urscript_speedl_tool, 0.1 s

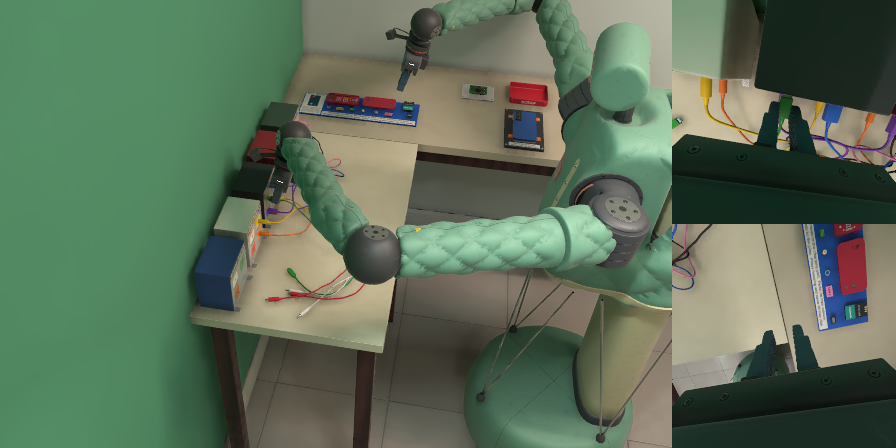R 208 1165 1872, -26 96 5, 19 0 98, 23. L -147 1274 1477, -25 97 5, 19 0 98, 14. Base. Camera 1366, 1 68 73, 100 -1 0

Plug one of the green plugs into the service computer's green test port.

speedl(in_tool([-0.004, 0.001, -0.004, 0.00, 0.00, 0.00]), a=5) # right
rq_move(202) # right
speedl(in_tool([0.021, 0.001, 0.005, 0.00, 0.00, 0.00]), a=5) # left
rq_move(254) # left
set_base([-0.003, 0.000, 0.00])
